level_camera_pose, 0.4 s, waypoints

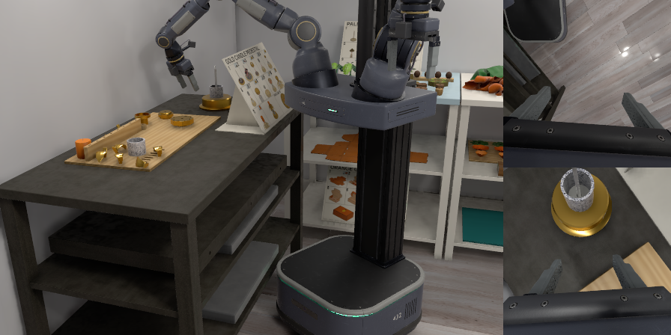R -262 466 2173, 31 91 26, 66 -1 -75, 77. L 375 253 1309, 0 100 0, 54 0 -84, 110. Base. Camera 581, -1 35 94, 100 3 0
R435617793531591526566499425077 L594563577500600500554500416110 B500500500

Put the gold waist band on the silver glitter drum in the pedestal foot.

R411626770527591530574500433077
